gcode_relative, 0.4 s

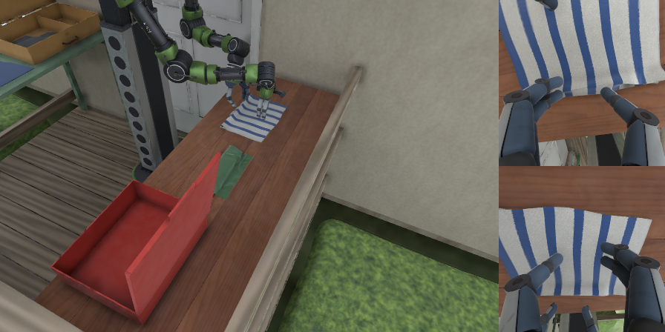R 540 11 60, -3 -7 -100, 12 -99 7, 55, tips 0 -37 145, 12 36 147, -12 35 147. L 406 33 64, 27 1 -96, -30 -95 -9, 55, tips 0 37 145, 12 -35 146, -12 -36 147. Base. Camera 948 -1111 973, -26 63 -73, 91 42 4

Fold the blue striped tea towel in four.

T1 G91 G1 X5.6 Y5.7 Z-4.3 A1.3 B0.6 C-4.4 S55.4
T2 G91 G1 X8.6 Y-2.8 Z-8.0 A0.0 B7.3 C10.1 S55.9
